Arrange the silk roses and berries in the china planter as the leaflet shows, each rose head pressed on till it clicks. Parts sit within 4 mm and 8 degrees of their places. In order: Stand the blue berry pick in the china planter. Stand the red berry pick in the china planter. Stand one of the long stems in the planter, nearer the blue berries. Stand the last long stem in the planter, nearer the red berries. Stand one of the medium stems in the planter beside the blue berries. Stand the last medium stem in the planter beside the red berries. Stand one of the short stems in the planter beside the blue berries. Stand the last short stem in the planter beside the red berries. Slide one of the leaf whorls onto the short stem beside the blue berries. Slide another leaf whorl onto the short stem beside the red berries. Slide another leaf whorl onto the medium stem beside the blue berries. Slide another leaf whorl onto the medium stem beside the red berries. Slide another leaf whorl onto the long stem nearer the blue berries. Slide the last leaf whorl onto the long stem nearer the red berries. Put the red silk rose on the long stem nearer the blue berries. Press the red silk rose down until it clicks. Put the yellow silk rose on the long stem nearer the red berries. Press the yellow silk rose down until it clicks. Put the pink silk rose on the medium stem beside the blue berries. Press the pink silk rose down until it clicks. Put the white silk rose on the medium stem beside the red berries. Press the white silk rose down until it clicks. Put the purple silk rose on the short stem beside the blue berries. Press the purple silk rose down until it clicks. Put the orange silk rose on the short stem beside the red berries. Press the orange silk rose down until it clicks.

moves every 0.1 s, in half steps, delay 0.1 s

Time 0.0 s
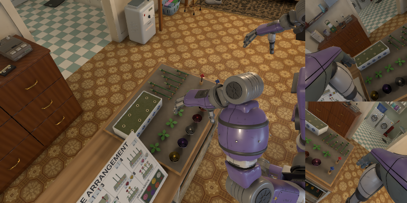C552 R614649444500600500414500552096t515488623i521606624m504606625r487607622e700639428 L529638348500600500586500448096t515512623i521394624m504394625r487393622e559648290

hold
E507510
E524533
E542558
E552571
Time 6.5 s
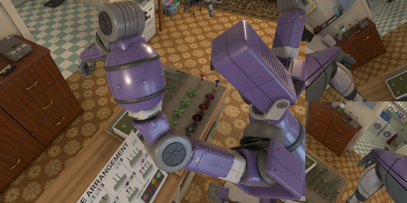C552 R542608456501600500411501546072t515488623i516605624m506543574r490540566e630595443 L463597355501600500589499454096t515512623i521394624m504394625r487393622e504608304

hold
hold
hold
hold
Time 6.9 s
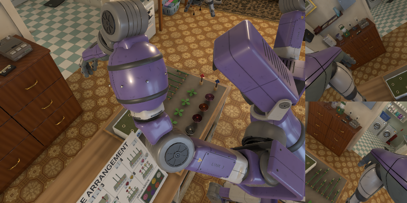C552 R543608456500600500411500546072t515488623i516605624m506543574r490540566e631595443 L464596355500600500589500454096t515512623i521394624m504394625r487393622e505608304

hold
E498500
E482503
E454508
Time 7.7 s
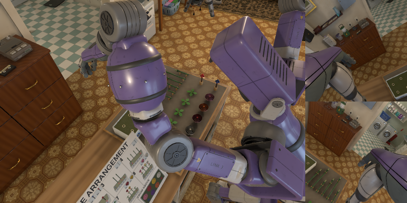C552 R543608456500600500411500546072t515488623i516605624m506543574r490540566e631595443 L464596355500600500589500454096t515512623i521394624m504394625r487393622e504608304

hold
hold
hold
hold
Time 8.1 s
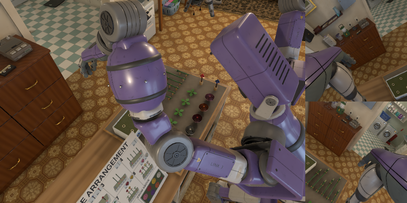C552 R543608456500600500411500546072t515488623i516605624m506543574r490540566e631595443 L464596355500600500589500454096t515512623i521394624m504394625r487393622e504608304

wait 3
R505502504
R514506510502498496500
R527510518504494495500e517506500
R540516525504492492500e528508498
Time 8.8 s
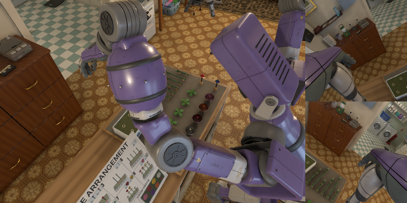C552 R545609457502600501411501545072t515488623i516605624m506543574r490540566e633596443 L464596355500600500589500454096t515512623i521394624m504394625r487393622e504608304

R552522532505488489500e534512500
R563530536505484487500e541518503
R570540536506480484500e546524502
R577548539504476485500e550532504
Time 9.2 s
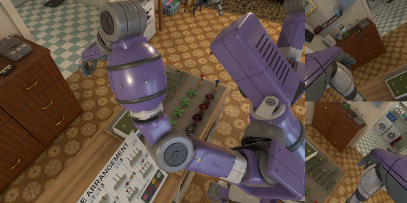C552 R557614465509599505407507536072t515488623i516605624m506543574r490540566e641600443 L464596355500600500589500454096t515512623i521394624m504394625r487393622e504608304

R580556537503472483500e551538506
R581566531500466483500e551542506
R578576523497458482500e549548507
R570582516495450486500e543554509
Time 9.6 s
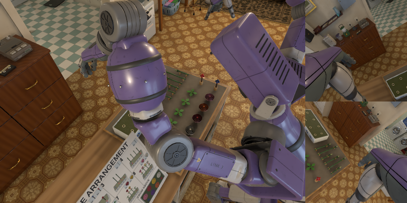C552 R574627472519598510403517514072t515488623i516605624m506543574r490540566e652609445 L464596355500600500589500454096t515512623i521394624m504394625r487393622e504608304

R562590508493444490500e538560512
R550594499491438491500e532562514
R536592489492434496500e522562517
R522592479490428500500e511562519
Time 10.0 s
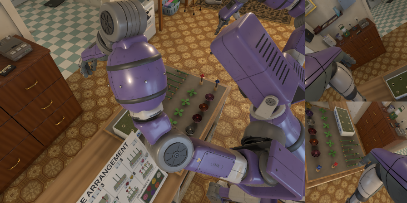C552 R587646473520597513407523472072t515488623i516605624m506543574r490540566e660623448 L464596355500600500589500454096t515512623i521394624m504394625r487393622e504608304

R509586471491426504500e505564521
R500582466490424507500e499564523
R492572461491424511500e487554524
R485566454490424514500e485552523
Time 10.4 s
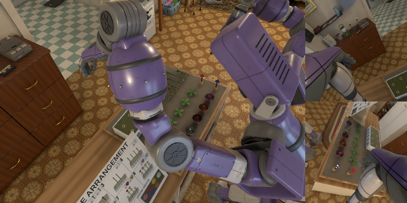C552 R588664467508599515435516426072t515488623i516605624m506543574r490540566e660636452 L464596355500600500589500454096t515512623i521394624m504394625r487393622e504608304

R481556452492428516500e477544523
R480546455492432516500e478536521
R480540455492436516500e475530520
R484530460493444515500e478528518
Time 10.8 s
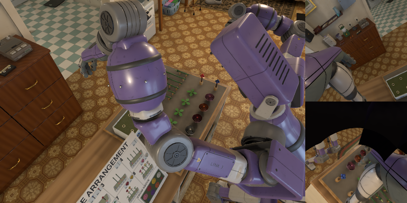C552 R584675458492599509474506404072t515488623i516605624m506543574r490540566e657643455 L464596355500600500589500454096t515512623i521394624m504394625r487393622e504608304

R486524463493450515500e480520514
R487518468495460513500e484514512
R491514474495468511500e487510509
R494508482497476507500
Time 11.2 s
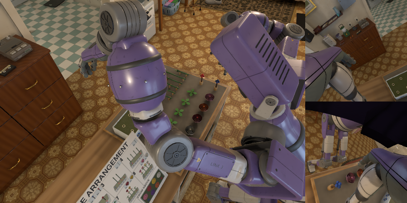C552 R580680449478598498513501401072t515488623i516605624m506543574r490540566e652647459 L464596355500600500589500454096t515512623i521394624m504394625r487393622e504608304

R497504490498488504500
R499502496498496501500
hold
hold
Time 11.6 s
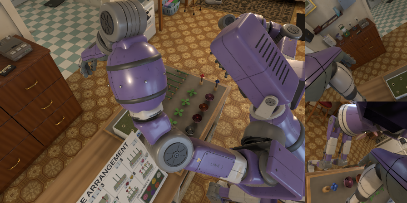C552 R579681447476597495522500402072t515488623i516605624m506543574r490540566e651648459 L464596355500600500589500454096t515512623i521394624m504394625r487393622e504608304

R498522501t500502500i500499500 L512498472504504502500
R500546500t500507502i499493502 L527498442507508507500e492520427
R502558499t500512501i499489501 L539504416511510509500e495534396
R502556499t500515501i500485501 L546514409514510510500e498544391
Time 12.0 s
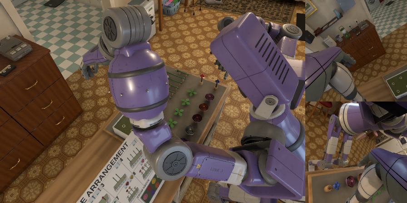C552 R579687447476597495522500402066t515492624i515602625m506543574r490540566e652648459 L467596347497600504587505451096t515512623i521394624m504394625r487393622e503612291

R500550500i500488500 L546530409514512510500e509552381
R500538500t500510500i500489500 L544544413511512509500e519560381
R500522500t500512500i500488500 L543556416514514510500e527574383
Rt500513500i500488500 L544564420518516512500e540588381
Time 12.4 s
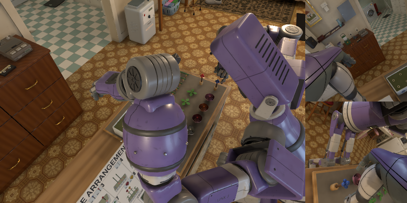C552 R579697447476597495522500402042t515507625i515585626m506543574r490540566e652648459 L477603329489598514582517445096t515512623i521394624m504394625r487393622e507625266

Rt500504500i500497500 L542570424518518512500e566592375
Rt501517497i502483497m500500498r500500498 L541574427518518512500e596586373
Rt500500499i500498500m500500501r499500500 L540576432516516513500
Rt500501500m500500501r500500501 L541578437515514511500
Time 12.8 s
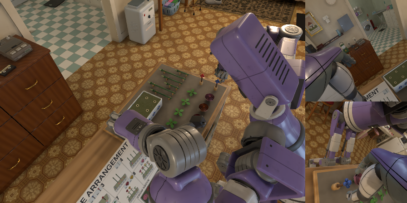C552 R579697447476597495521500402021t516521624i516571625m506543573r490540565e652648459 L485618314482594528572533438096t515512623i521394624m504394625r487393622e526643240

Rr500500501 L537576442514514510500
L532570448513512508500e651538447
L524560458512510506500
L517544468509506506500
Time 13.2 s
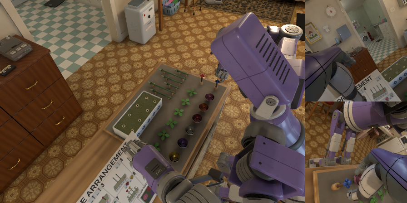C552 R579697447476597495522500402026t515518624i515575626m506543574r490540566e652648459 L492633303477589539563544436096t515512623i521394624m504394625r487393622e558651227

L509526481
hold
L500502500500502500500
L498500501
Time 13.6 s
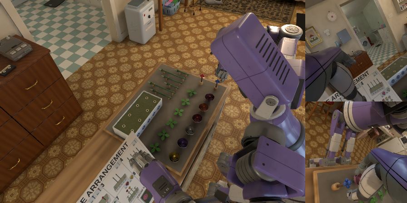C552 R579697447476597495522500402026t515518624i515575626m506543574r490540566e652648459 L494638300476588542561547436096t515512623i521394624m504394625r487393622e563654226

hold
R500502500t500504500i500497500
R500516500t500506500i500495500
R500530500i500495500
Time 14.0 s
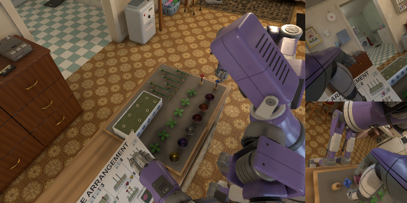C552 R579698447476597495522500402024t515519624i515574626m506543574r490540566e652648459 L494638300476588542560547436096t515512623i521394624m504394625r487393622e563654227

R500536500t500505500i500495500
R500534500t500504500i500495500
R500524500502500499500t500504500i500495500
R500514500t500504500i500494500
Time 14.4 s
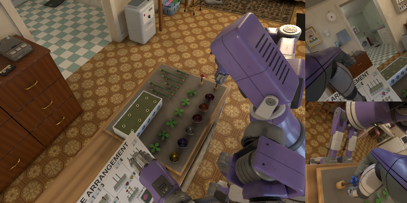C552 R579705447476597495522500402015t515525625i516568626m506543574r490540566e652648459 L494638300476588542560547436096t515512623i521394624m504394625r487393622e563653227

R500506500t500505500i500494500
Rt500505500i500494500
Rt499504500i500494500
Rt499505500i500494500
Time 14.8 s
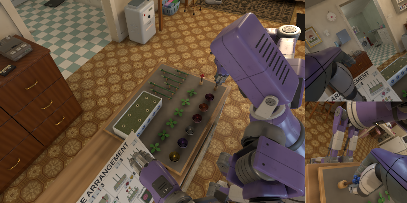C552 R579706447477597495522500402005t515531625i516560626m506543574r490540566e651649459 L494638300476588542560547436096t515512623i521394624m504394625r487393622e563653227

Rt500505500i501494500
Rt500503500
Rt501504499i501495498m500500499r500500499
Rt501505498i501494497m500500497r500500497
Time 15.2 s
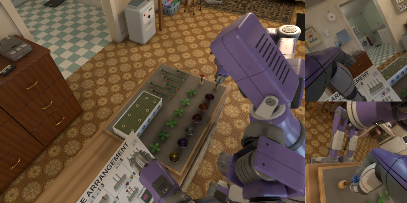C552 R579706447477597495522500402001t515534625i516557626m506543574r490540566e651649459 L494638300476588542560547436096t515512623i521394624m504394625r487393622e563653227

Rt501507498i501493498
R500496500t500507498i501493498m500500497r500500497
R500480500m500500497r500500497
R497462500m500500497
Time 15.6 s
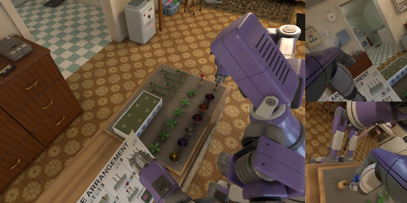C552 R579705447477597495522500402000t515536624i517556626m506544571r490540563e651649459 L494638300476588542560547436096t515512623i521394624m504394625r487393622e563653227

R486448490500504500500m500500497r500501497
R468440479498512501500
R441456461497522500500m500501498
R416476447497532500500
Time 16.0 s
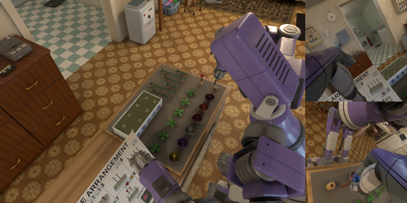C552 R574694444476597496515500401000t515536624i517555625m506544568r490541559e650648459 L494638300476588542560547436096t515512623i521394624m504394625r487393622e563653227

R407488441497536500500
R404490438498538501500
R404490438498538501500
R403490436497538502500e423506520
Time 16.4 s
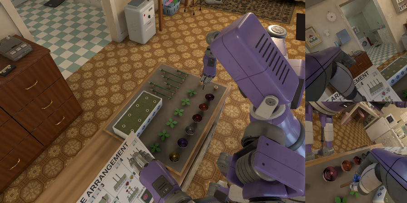C552 R552691430477597502486499401000t515536624i517555625m506545567r490541559e634652466 L494638300476588542560547436096t515512623i521394624m504394625r487393622e563653227

R404490438498538504500e420504515
R406490439500538503500e409504510
R403492439498538501500e399504506
R402490437497538502500
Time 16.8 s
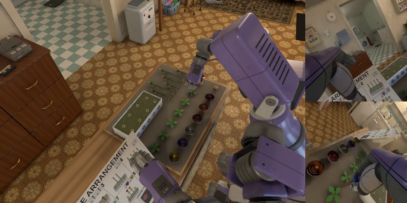C552 R535689419478597507463498407000t515536624i517555625m506545567r490541559e621653468 L494638300476588542560547436096t515512623i521394624m504394625r487393622e563653227

R403492439498538504500
R403490439498538504500t502506498
R404492438498538501500
R402490437498538501500e386482463
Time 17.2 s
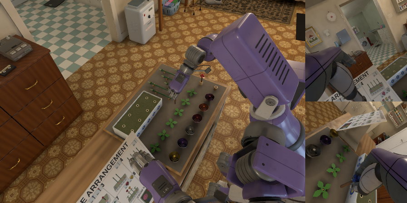C552 R512687404481597511436496423000t515536624i517555625m506545567r490541559e591652465 L494638300476588542560547436096t515512623i521394624m504394625r487393622e563654227

R403492439500538503500
R400490439500538503500
R400492439500538503500
R400490439500538503500
